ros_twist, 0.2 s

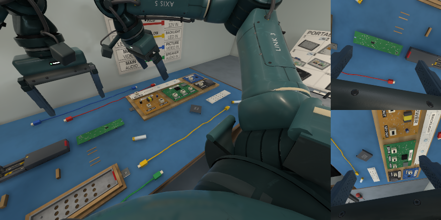R 431 -291 1004, 1 -46 -89, 100 0 1, 110. L 442 -46 982, 0 0 -100, 0 100 0, 110. Base. Head -41 41. Camera 94 -56 1172, 57 -49 -65, -65 -76 0

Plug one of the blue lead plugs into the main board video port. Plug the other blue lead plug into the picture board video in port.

right_twist: {linear: {x: 0.000, y: 0.000, z: 0.000}, angular: {x: 0.00, y: 0.00, z: 0.00}}
right_gripper: {position: 0.110}
left_twist: {linear: {x: 0.000, y: 0.000, z: 0.000}, angular: {x: 0.00, y: 0.00, z: 0.00}}
left_gripper: {position: 0.110}
cmd_vel: {linear: {x: 0.116, y: -0.134}, angular: {z: -0.19}}
head: {pan: 0.00, tilt: 0.00}
